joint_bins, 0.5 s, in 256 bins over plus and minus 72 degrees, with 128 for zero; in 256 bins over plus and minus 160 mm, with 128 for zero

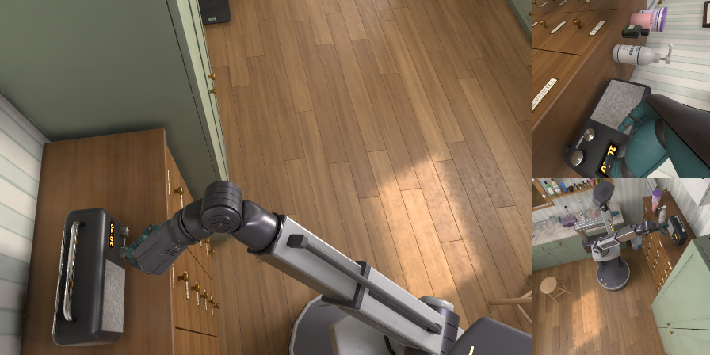R joints -60 129 205 32 -82 -103, 306 640 1473, 47 65 -59, -86 49 -14, 20, tips 15 20 122, 16 74 123, 6 36 87, -9 31 78, -18 32 70. Torso joints 685. Camera 88 426 2205, 41 -7 -91, -15 -99 1

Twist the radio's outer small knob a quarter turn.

128 122 111 120 123 71 32 128 126 129 128 135 129 128 128 128 128 128 129 128 128 129 128
